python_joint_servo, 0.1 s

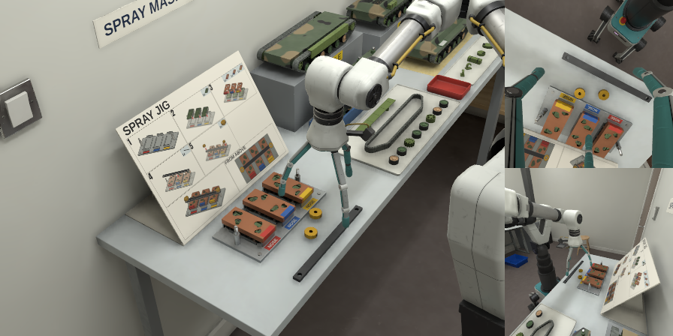R joints 116 35 -108 133 98 -74 -2, 442 -48 890, 1 0 -100, -12 99 0, 175, tips 0 -97 199, 84 48 199, -84 48 199. Torso joints 281. Base. Camera -201 721 1745, 60 -52 -61, -69 -72 -5
arm.servo_j([2.019, 0.607, -1.890, 2.319, 1.703, -1.295, -0.041])
arm.gripper.move(0.175)
arm.move_thumb(0.000, -0.097, 0.199)
arm.move_index(0.084, 0.048, 0.199)
arm.move_middle(-0.084, 0.048, 0.199)
torso.move(0.281)
base.move(0.000, 0.000, 0.000)

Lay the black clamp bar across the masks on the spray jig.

arm.servo_j([1.990, 0.750, -1.958, 2.461, 1.600, -1.289, -0.028])
arm.move_thumb(0.000, -0.096, 0.199)
arm.move_index(0.084, 0.049, 0.199)
torso.move(0.285)
